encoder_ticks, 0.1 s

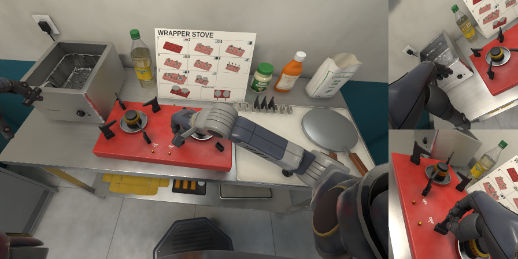R joints 41 42 -87 112 28 -69 35, 428 4 129, 1 16 -99, 86 51 9, 0, tips 15 41 123, 23 55 125, 6 55 125, -10 43 56, -22 41 51. L joints 86 73 -57 108 80 -89 2, 422 381 312, 0 0 -100, -98 20 0, 96, tips 15 12 123, 21 -106 124, 4 -106 125, -13 -107 122, -28 -104 102. Torso joints 718. Base. Head -7 57. Camera 102 -7 666, 54 -7 -84, -12 -99 0
2512,2524,1056,3324,2367,1267,2443,0,15,41,123,23,55,125,6,55,125,-10,43,56,-22,41,51,3027,2878,1405,3275,2959,1031,2071,96,15,12,123,21,-106,124,4,-106,125,-13,-107,122,-28,-104,102,718,0,0,2048,1969,2700

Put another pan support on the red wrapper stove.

2512,2523,1055,3324,2366,1268,2443,0,15,39,123,23,57,125,6,56,125,-10,43,56,-21,41,52,3027,2878,1405,3275,2959,1031,2071,96,15,12,123,21,-106,124,4,-106,125,-13,-107,122,-28,-104,102,718,0,0,2048,1970,2699
